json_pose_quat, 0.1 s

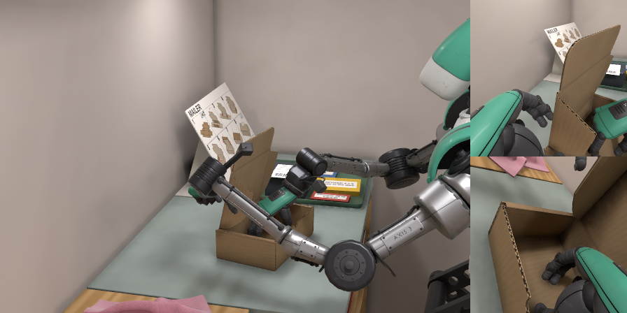R 536 18 17, 1 0 -100, 81 58 1, 34, tips 15 25 123, 23 73 125, 6 74 125, -10 40 65, -21 40 58. L 610 133 156, -21 -55 -81, -76 61 -21, 45, tips 15 -17 124, 24 -79 126, 6 -76 125, -10 -41 66, -22 -39 59. Base. Camera 78 1488 736, 34 -89 -31, -94 -35 -1
{"right": {"position": [0.536, 0.018, 0.017], "rotation": [0.002, 0.456, 0.890, 0.003], "gripper": 0.034, "thumb": [0.015, 0.025, 0.123], "index": [0.023, 0.073, 0.125], "middle": [0.006, 0.074, 0.125], "ring": [-0.010, 0.040, 0.065], "little": [-0.021, 0.040, 0.058]}, "left": {"position": [0.610, 0.133, 0.156], "rotation": [0.217, 0.382, -0.871, 0.218], "gripper": 0.045, "thumb": [0.015, -0.017, 0.124], "index": [0.024, -0.079, 0.126], "middle": [0.006, -0.076, 0.125], "ring": [-0.010, -0.041, 0.066], "little": [-0.022, -0.039, 0.059]}, "base": [0.000, 0.000, 0.000]}

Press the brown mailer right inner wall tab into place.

{"right": {"position": [0.535, 0.016, 0.006], "rotation": [0.002, 0.457, 0.889, -0.001], "gripper": 0.041, "thumb": [0.015, 0.020, 0.124], "index": [0.023, 0.074, 0.125], "middle": [0.006, 0.075, 0.125]}, "left": {"position": [0.613, 0.171, 0.154], "rotation": [0.218, 0.379, -0.873, 0.217], "gripper": 0.042, "thumb": [0.015, -0.017, 0.125], "index": [0.023, -0.073, 0.125], "middle": [0.007, -0.077, 0.125]}}
